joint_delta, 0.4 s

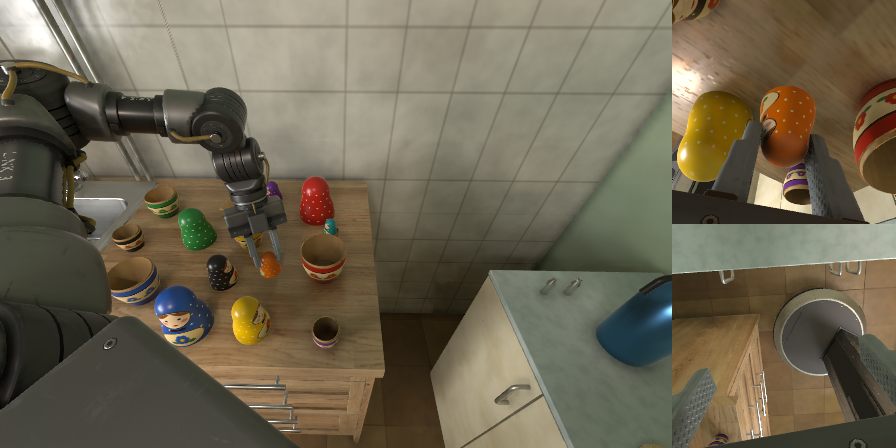R joints 146 39 -109 135 -70 42 -122, 355 -240 301, 0 0 -100, -78 -63 0, 110. L joints 116 65 -120 120 -72 25 20, 384 369 102, -19 -28 -94, 83 -56 1, 34. Torso joints 773. Base. Head 31 43. Camera 121 43 564, 63 38 -68, 51 -86 0

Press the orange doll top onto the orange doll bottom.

R502499501498499503498500 L531396502329475591469466 T498
